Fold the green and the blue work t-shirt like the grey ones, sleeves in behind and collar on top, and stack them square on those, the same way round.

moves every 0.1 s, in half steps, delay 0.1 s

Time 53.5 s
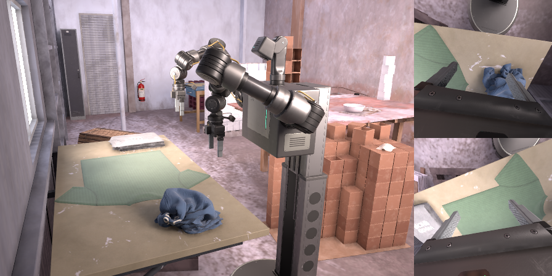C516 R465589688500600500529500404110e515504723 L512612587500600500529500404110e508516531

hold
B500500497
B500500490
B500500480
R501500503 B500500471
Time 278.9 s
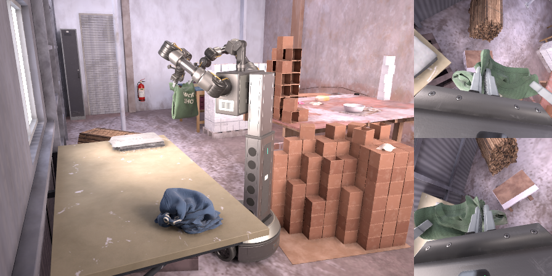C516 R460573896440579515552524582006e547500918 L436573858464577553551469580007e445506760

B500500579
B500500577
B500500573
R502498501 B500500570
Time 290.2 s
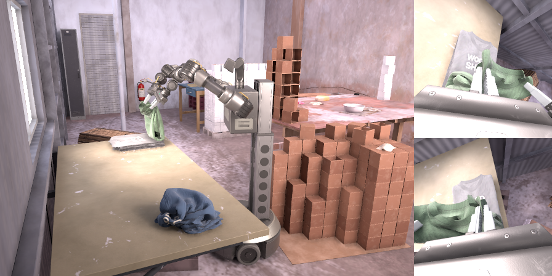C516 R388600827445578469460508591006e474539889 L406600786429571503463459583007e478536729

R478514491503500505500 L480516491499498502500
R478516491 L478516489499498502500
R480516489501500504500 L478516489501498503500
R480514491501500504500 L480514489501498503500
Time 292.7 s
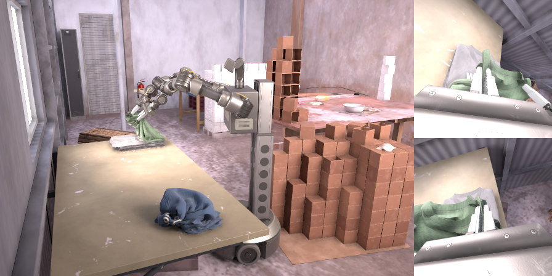C516 R367616818436571472460500592006e461553874 L386617777423563499464456582007e470550728

R484516492502498507500 L482516492501498503500
R478522491502500507500 L478522489501498504500
R478520489502500507500e487526487 L480522489501498504500
R482518492502500507500e487528489 L480520489501498504500
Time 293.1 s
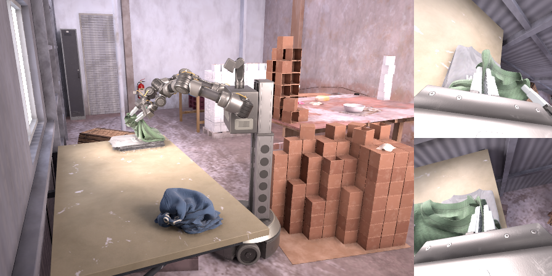C516 R363620816433569472460498591006e459558871 L382620775421562499464455582007e468554728

R482518492502498507500 L480518489501496504500
R480520491502498507500 L480520491501496504500
R480518489502500507500 L480520491499498504500
R480520489503500505500 L480520489499498504500
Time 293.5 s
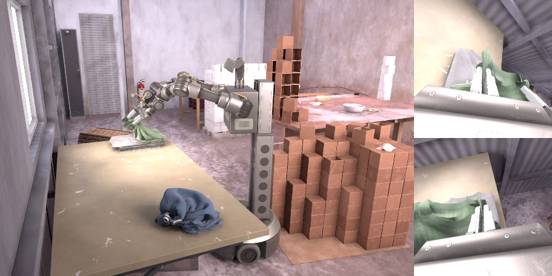C516 R359624814430566472459495591006e457563868 L377625773419559497464454581007e466559728

R480518491502500507500 L480518489501498504500
R482520490502500507500 L482520492501498504500
R482520492502500507500e491532489 L480520491500498506500
R480522491502498507500e491536489 L480522489500496506500
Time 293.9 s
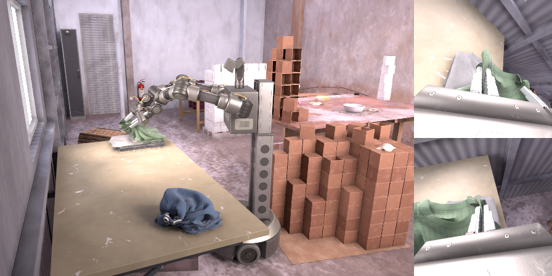C516 R355628812427563474460492591006e455569864 L373629771417556496464453581007e465563729

R480524491504498508500e492534485 L480526489503496505500
R480524489504498508500 L482524492503498505500
R482524490504500508500 L482524490502498507500
R482522492503500509500 L482524492502496507500e493538496
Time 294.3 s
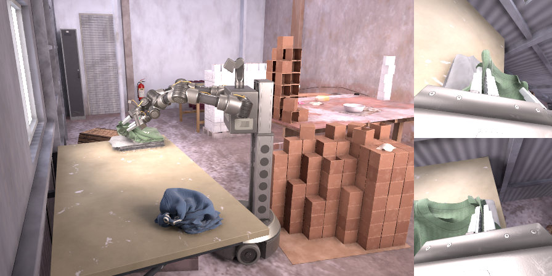C516 R350634810424560474459488591006e454576860 L369634768415553495465451580007e463569729

R482524492503500509500 L480524491500496506500e493542496
R480524491504498508500 L480526489500496506500e495534503
R480526489504498508500 L482526492502496507500
R484524491503498509500 L484524492502496507500
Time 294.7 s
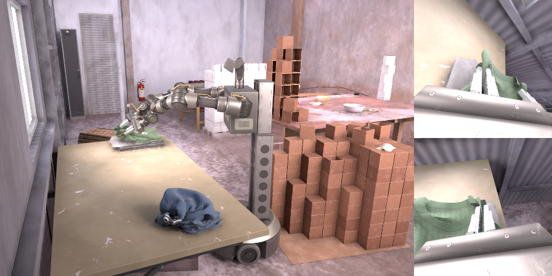C516 R346639808421556475460483590006e453582855 L364640766413549493465449579007e462577729

R487524494501500509500e497538489 L485522493502496507500
R487524494502500507500e500538487 L487524494e498538493
R487522494502498507500 L488524492501496504500
R487522494504498508500 L489524490502496507500
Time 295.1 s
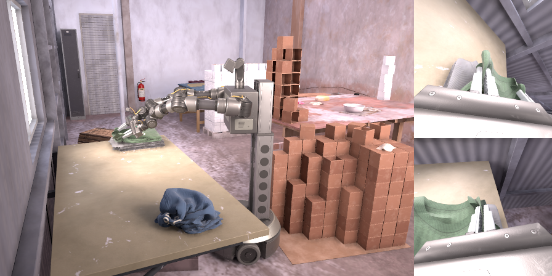C516 R343645807418552475460480590006e453590852 L361645765411545492465447577007e462585729

R488524492502498507500 L489522494502498507500
R493514496500500506500 L492514497501498504500
hold
hold
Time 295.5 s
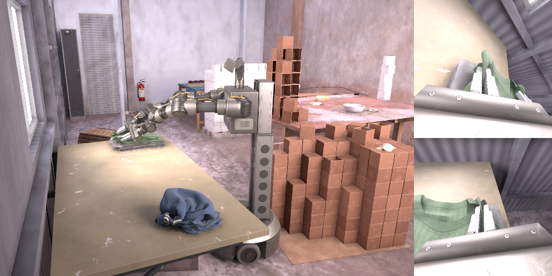C516 R341648805416548475461477589006e453595849 L359649764410542490466445577007e462589731

hold
hold
hold
hold
hold
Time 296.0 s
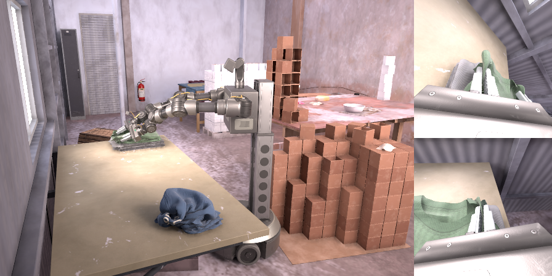C516 R341648805416548475461477589006e453595849 L359649764410542490466445577007e462588730

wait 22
R497500503501500498510 L502504494500500500509
R493498508501500498522 L503506491500500500521
R494496511 L504504487498500499500
R493494515500500500515 L505502485496498499518
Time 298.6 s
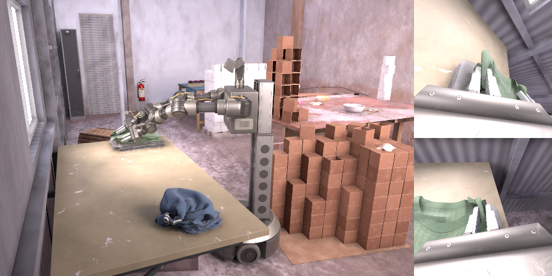C516 R340648807416549475460478589028e453595849 L360650762410542490466446577025e461588729

R492492516502500501500 L506498487495498496500
R494492517504500501500 L508496488495500496500
R495494515506500502500 L508494484492500497500
R493494515506500502500 L506496481492500497500
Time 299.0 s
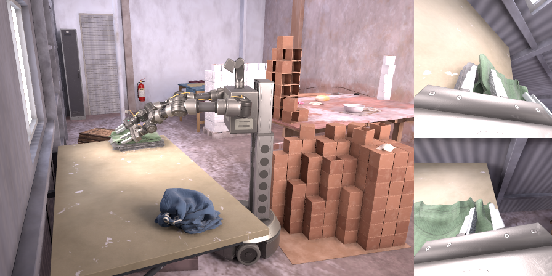C516 R339647810416549476461475588029e453595849 L361649759411543488465450579029e461586727

R492496516506500502500 L508498484493500496500
R492498518507500504500 L508498482493500496500
R492498518509500505500 L508498482492500497500
R494498517508500503500 L508498482491500497500
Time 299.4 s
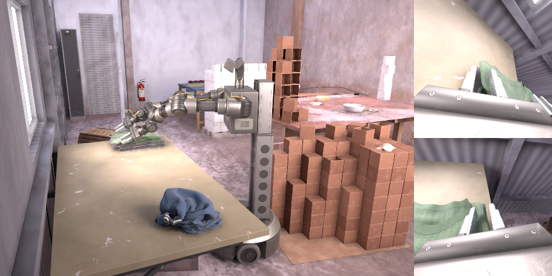C516 R337646814415548479461469587029e453595849 L363649755412545485464455582029e462584725

R494498517508500503500 L508498482492500497500e501498484
R491498520507500504500 L508496482494500498500e501500477
R492498518507500504500 L509498480493500496500
R493496515506500502500 L508496482493500496500
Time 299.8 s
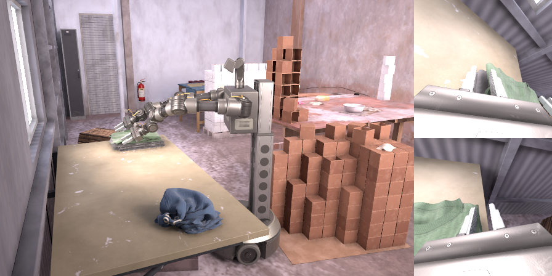C516 R335646818414547481462464585029e453596849 L365649751413546483463461584029e462583721

R498488514 L508488488
R503484511 L509482492496500499500
R503480509 L508480496
R501480511 L509480497496500499500
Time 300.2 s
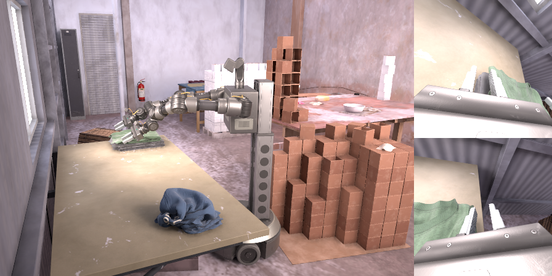C516 R335643821414547482462463585029e453593852 L366645749414547482462464585029e462580719

R501480509 L508480494
R504480508 L508480494498500499500
R506480506499502497500 L509480499499500497500
R509480505497502495500e501484521 L509478505
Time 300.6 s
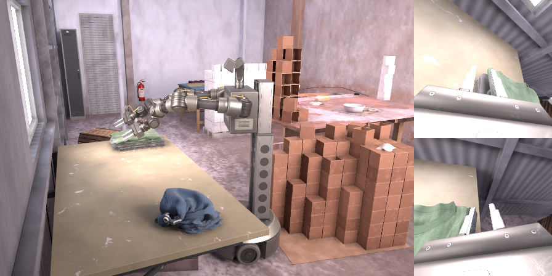C516 R336639822414548482462463585029e453588856 L368641748414548481462466586029e463577717

R509478503497500495500e501480521 L510480508501500496500e500490500
R511480506497500495500 L511480506501502496500e502484494
R511480504497502495500 L509478505503502497500e504478495
R511476504496502494500 L509478503
